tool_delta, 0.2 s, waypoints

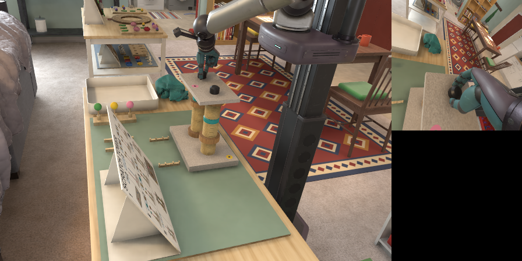R 60 463 1207, -1 100 -1, 24 1 97, 28, tips 14 26 124, 24 68 125, 6 69 125, -10 43 56, -22 42 51. Base. Camera 773, 4 51 86, 100 -8 0

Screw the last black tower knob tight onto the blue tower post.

R501501500499500570485t504518495i498492498m500493498r500500500l501499501 B500500500
